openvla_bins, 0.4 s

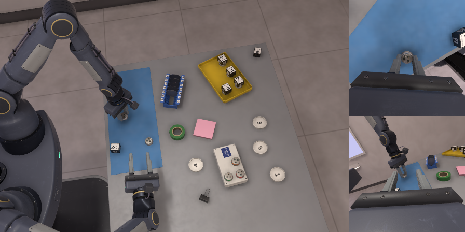R -122 143 1283, -13 -86 48, 97 -3 22, 48. L -208 -5 1499, 7 48 87, -59 73 -35, 27. Base. Camera 1326, -7 -48 -87

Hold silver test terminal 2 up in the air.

128 128 128 128 128 128 112 130 107 64 125 108 91 42 128 128 128
